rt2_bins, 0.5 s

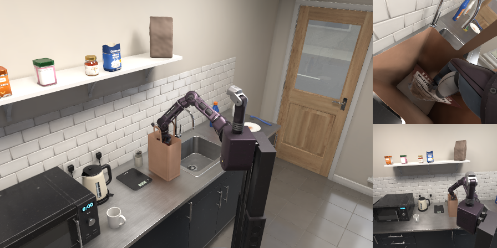R 464 -404 237, 28 14 -95, -61 -74 -29, 0, tips 12 30 104, 14 42 105, 3 42 104, -11 39 103, -23 39 92. Camera 497 1430 1316, -10 -89 -45, -100 9 4

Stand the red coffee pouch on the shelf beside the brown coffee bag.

0 128 128 163 128 128 128 255 128 128 128 128 128 128 128 128 128 128 128 128 128 128 128
